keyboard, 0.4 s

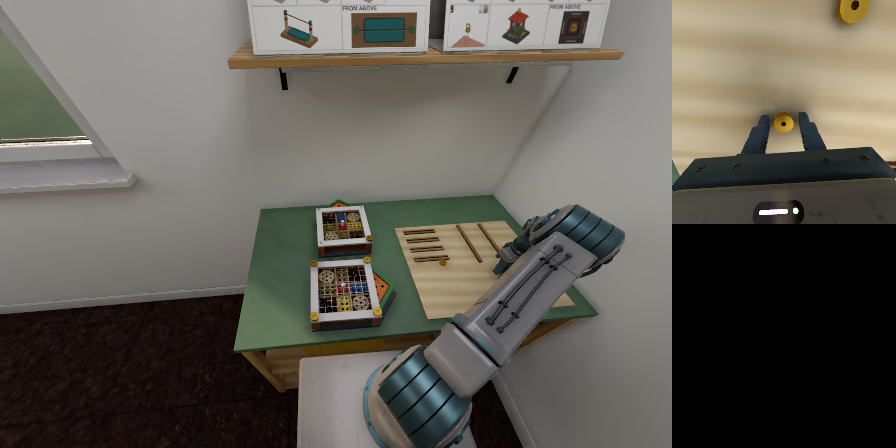R 623 748 485, 0 100 1, -98 0 -22, 38. Base. Camera 773, 0 72 70, 100 0 0

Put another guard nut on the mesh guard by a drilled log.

> x24
